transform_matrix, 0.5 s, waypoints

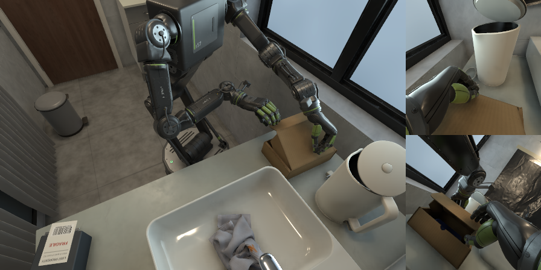R 481 -64 137, 77 -6 -64, 64 -4 77, 43, tips 15 18 125, 21 76 126, 4 76 125, -13 77 121, -27 79 109. L 672 -67 114, 19 -46 -87, -97 -22 -9, 0, tips 15 -43 125, 21 -54 126, 4 -51 125, -13 -52 122, -26 -55 110. Base. Camera 641 -669 742, -42 49 -77, 78 63 -2
right matrix: 0.074 0.638 0.766 0.481 0.997 -0.044 -0.060 -0.064 -0.004 0.769 -0.640 0.137; gripper: 0.043; thumb: 0.015 0.018 0.125; index: 0.021 0.076 0.126; middle: 0.004 0.076 0.125; ring: -0.013 0.077 0.121; little: -0.027 0.079 0.109
left matrix: 0.146 -0.972 0.185 0.672 -0.860 -0.217 -0.462 -0.067 0.490 -0.092 -0.867 0.114; gripper: 0.000; thumb: 0.015 -0.043 0.125; index: 0.021 -0.054 0.126; middle: 0.004 -0.051 0.125; ring: -0.013 -0.052 0.122; little: -0.026 -0.055 0.110
base: 0.000 0.000 0.000

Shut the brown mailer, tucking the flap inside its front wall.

right matrix: 0.098 0.639 0.763 0.481 0.995 -0.059 -0.079 -0.043 -0.006 0.767 -0.642 0.131; index: 0.021 0.075 0.126; middle: 0.004 0.076 0.126; little: -0.028 0.079 0.110
left matrix: 0.155 -0.971 0.180 0.672 -0.857 -0.223 -0.465 -0.066 0.491 -0.082 -0.867 0.110; thumb: 0.015 -0.047 0.124; index: 0.021 -0.051 0.125; middle: 0.004 -0.049 0.125; little: -0.027 -0.053 0.109
